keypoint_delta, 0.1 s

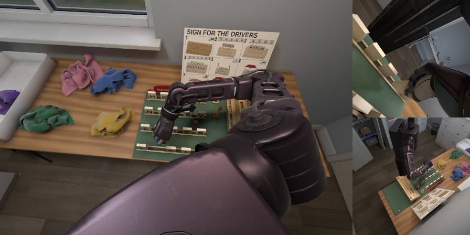R -61 541 180, -38 92 6, -11 1 -99, 8, tips 13 30 104, 18 51 104, 3 51 102, -8 34 55, -18 33 50. Base. Head -32 64. Camera 656, 0 90 44, 100 0 0

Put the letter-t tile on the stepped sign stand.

R540469552495500478496497494t500507498i500497499m500497499r500500500l501500499 B500500500
